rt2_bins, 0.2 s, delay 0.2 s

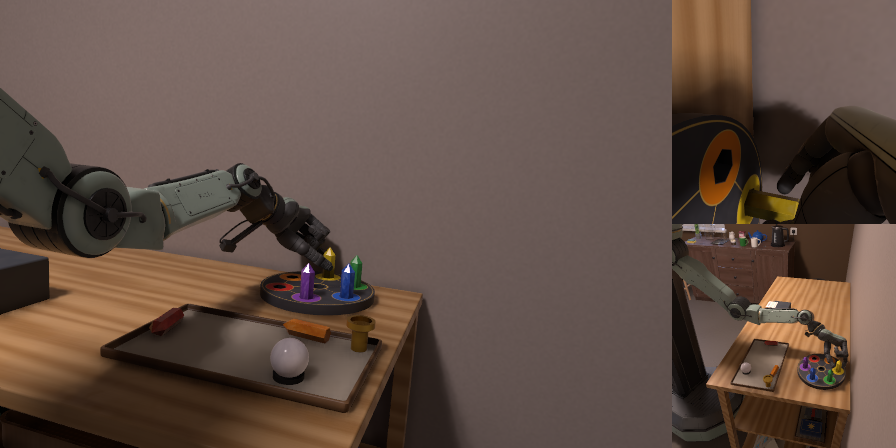R 923 90 856, 47 -63 -62, 82 58 4, 16, tips 20 31 148, 20 81 150, 8 53 86, -13 49 76. Base. Camera 104 -469 1098, 82 54 -16, 56 -83 7

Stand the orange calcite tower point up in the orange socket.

0 124 130 154 128 128 128 219 128 128 128 128 128 128 128 128 128 128 128 128 128 128 128
